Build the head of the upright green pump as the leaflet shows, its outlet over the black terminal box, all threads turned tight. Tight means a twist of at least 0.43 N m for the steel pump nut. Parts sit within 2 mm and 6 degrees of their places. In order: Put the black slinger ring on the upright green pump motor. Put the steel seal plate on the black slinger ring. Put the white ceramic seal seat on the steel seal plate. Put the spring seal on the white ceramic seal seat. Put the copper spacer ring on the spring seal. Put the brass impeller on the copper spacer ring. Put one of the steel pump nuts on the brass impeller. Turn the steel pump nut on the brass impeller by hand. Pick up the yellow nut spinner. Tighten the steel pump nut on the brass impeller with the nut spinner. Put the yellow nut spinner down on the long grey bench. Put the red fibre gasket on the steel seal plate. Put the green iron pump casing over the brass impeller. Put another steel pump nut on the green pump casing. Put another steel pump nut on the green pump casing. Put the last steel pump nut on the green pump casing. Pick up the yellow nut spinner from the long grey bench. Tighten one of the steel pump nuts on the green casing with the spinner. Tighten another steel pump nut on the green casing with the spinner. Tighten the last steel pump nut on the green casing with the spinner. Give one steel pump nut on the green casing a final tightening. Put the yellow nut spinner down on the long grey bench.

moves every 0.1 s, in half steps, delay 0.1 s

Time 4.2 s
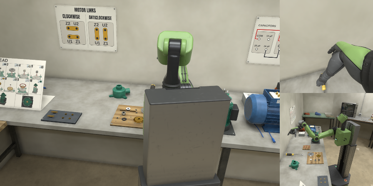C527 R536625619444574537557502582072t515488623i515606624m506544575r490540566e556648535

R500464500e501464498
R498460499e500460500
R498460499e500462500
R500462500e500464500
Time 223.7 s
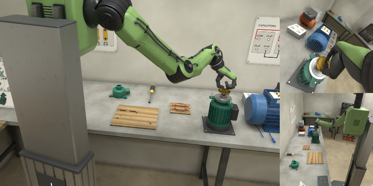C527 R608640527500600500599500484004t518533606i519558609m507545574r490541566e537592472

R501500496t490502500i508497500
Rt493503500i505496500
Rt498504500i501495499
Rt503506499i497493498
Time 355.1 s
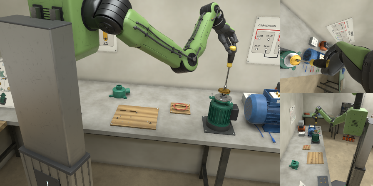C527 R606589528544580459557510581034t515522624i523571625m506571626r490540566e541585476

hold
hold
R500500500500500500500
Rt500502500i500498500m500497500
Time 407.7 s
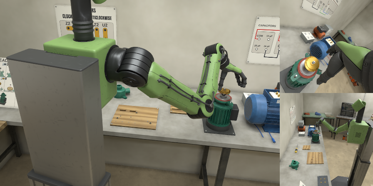C527 R611631517514599495596488527096t516491624i521603625m504603625r488604622e558625453

R511486431490498475500
R505490459493498485500
hold
hold
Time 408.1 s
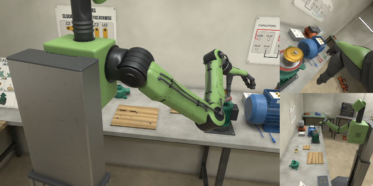C527 R615629503531595490592473529096t516491624i521603625m504603625r488604622e563624437

hold
hold
hold
Rr500499500
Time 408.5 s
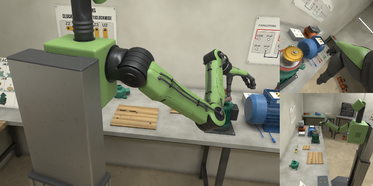C527 R615629503530595489592474529096t516491624i521603625m504603625r488604622e563624437

Rt499499500i501501500m501501500r500480500
Rt500498499i502502499m502502500r501449485
Rt500498499m502503500r502442460
Rr502462447
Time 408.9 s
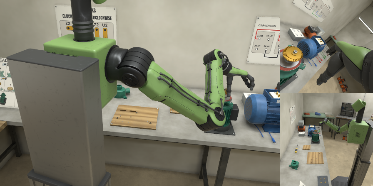C527 R615629503530595489592474529096t515490624i522604625m505604625r488578620e563624437

hold
Rt500499500i501504499r501499483
hold
Rr500500498
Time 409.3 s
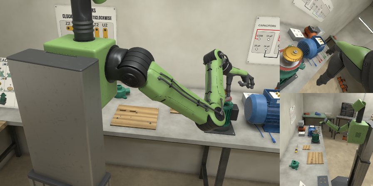C527 R615629503530595489592474529096t515488623i523602626m506606625r490540568e563624437

Ri500502499 B500500504
B500500513
B500500524
R497500503 B500500535
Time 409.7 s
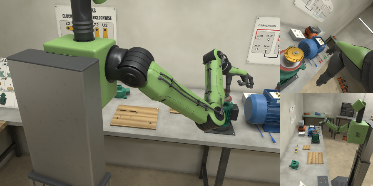C527 R614629505530595490592474530096t515488623i523603625m506606625r490540566e562624438

B500500545
B500500554
B500500561
B500500568
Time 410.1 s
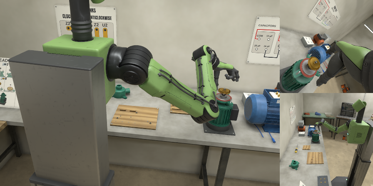C527 R603629525531595494587474541096t515488623i523602626m506606625r490540566e560625452

R499500502 B500500573
B500500578
R497498501 B500500581
R497498501 B500500584
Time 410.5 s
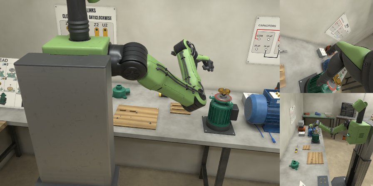C527 R579629555532595500577474558096t515488623i523602626m506606625r490540566e553625475

B500500584
R498500499500500500500 B500500583
B500500581
B500500577
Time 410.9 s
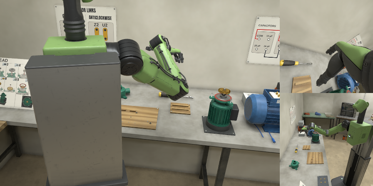C527 R545629582531595508560474575096t515488623i523602626m506606625r490540566e538625499

B500500573
B500500567
B500500559
B500500550
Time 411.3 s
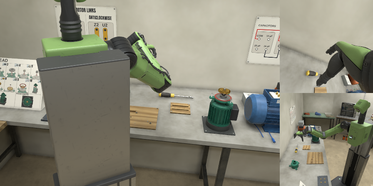C527 R506629601528595515541474587096t515488623i523602626m506606625r490540566e517625519

B500500541
R503500499 B500500532
B500500522
B500500512
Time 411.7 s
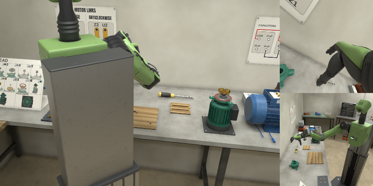C527 R487629605527595518532474591096t515488623i523602626m506606625r490540566e509625524

R502500501
R502500501500500500500
hold
hold
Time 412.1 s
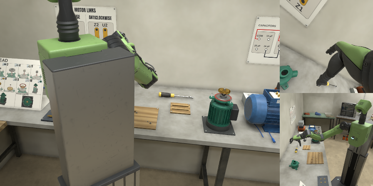C527 R484629606526595518530474592096t515488623i523602626m506606625r490540566e507624526

hold
R490522505497504507500t500506502i501500500m501497500
R481544510492510516500t500516502i501492500m501489500
R469566514490514522500t500516501i500491500m500488500
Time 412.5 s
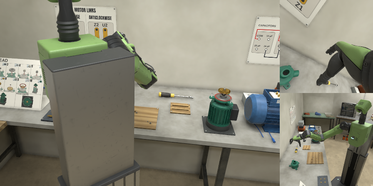C527 R483632607523596516533476592096t515491624i524601626m506604625r490540566e506625526

R460576515488516525500i500492499m500488500
R455584511486516525500t500508499i500492499m500488500
R452584507487514523500i500491500m500490500
R460584504489510517500t500505500i500496500m500495500
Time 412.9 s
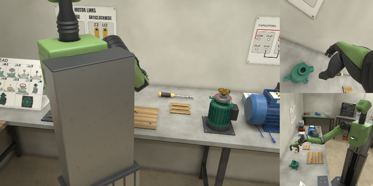C527 R474648609507600505546492589066t515507624i524588625m506588625r490540566e497630526

R470582501493504512500m500499500
R485572499495498507500t500507500i500498500m500498500r500500499
R496556499499496502500t500502500i500499500m500499500r501500500
R500530500t500505500i500496500m500496500r500500499
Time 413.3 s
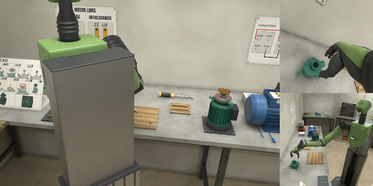C527 R468664609500600500548500588056t515513624i524584626m506584625r490540565e490634524

R500510500500498500500t500497500i500499500m500499500r500500501
Rm500501500
hold
R497502501m500501500
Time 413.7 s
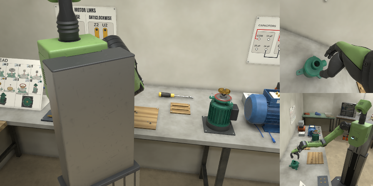C527 R468667609500600500547500588056t515512624i524583626m506583625r490540566e490635522

R489518506500492500500
R480536514500484500500
R480546514500484500500
R486544510502486501500
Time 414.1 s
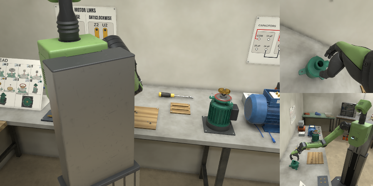C527 R466672611500600500540500592057t515511624i524583626m506583625r490540566e489636522

R493538506502490501500
R499528502
R500516500500498500500
hold
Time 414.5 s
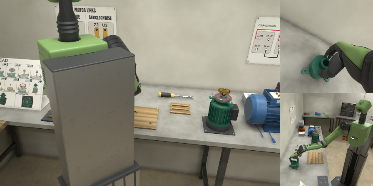C527 R465679612500600500535500594057t515511624i524583626m506583625r490540566e487637521

hold
hold
Rt500505500i500495500m500495500
hold
Rt500505500i500495500m500495500
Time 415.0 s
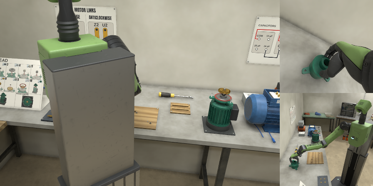C527 R465679612500600500535500594053t515513624i524580626m506581625r490540566e487637521

Rt500504500i500495500m500495500
Rt500504500i500495500m500495500
Rt500504500i500494500m500495500
Rt499504500i500494500m500495500
